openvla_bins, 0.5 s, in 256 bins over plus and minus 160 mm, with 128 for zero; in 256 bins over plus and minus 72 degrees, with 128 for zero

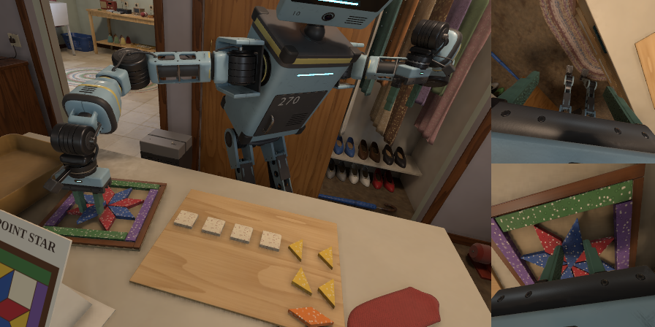R -414 119 736, -12 84 53, -99 -11 -5, 34. L 495 -189 882, -11 84 52, -85 19 -49, 110. Base. Camera 1362, 11 -84 -53

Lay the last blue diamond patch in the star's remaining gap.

126 137 133 128 128 128 78 128 128 128 128 128 128 255 128 128 128
